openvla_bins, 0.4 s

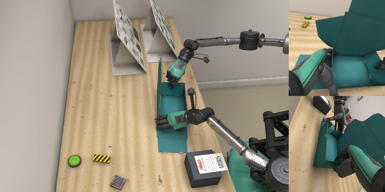R 149 -53 1342, -25 68 69, -43 56 -71, 2, tips 13 34 122, 17 57 124, 7 45 63, -10 43 56, -22 41 51. L 136 85 1217, 4 -3 100, 95 -30 -5, 96, tips -12 27 110, 19 -130 110, 5 -132 118, -16 -136 106, -28 -104 102. Base. Camera 1001, 2 -68 -73

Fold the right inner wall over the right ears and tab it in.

129 129 128 85 105 134 0 128 128 128 128 128 128 128 128 128 128 128 128 128 128 128 128 128 128 128 128 128 255 128 128 128 128 128 128 128 128 128 128 128 128 128 128 128 128 128 128
